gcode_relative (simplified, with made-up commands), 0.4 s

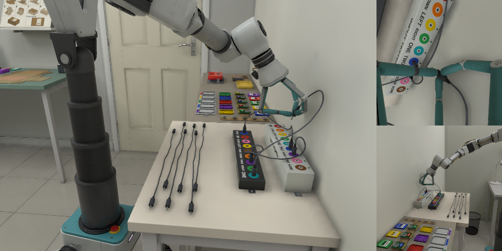R 741 -10 141, 55 10 -83, 82 10 56, 8, tips 0 -10 165, 9 5 166, -10 5 166. Base. Camera 610 -817 426, -23 90 -38, 97 25 0

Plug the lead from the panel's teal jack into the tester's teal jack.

G91 G1 X2.7 Y1.0 Z-41.1 A0.0 B0.0 C0.0 S0.0
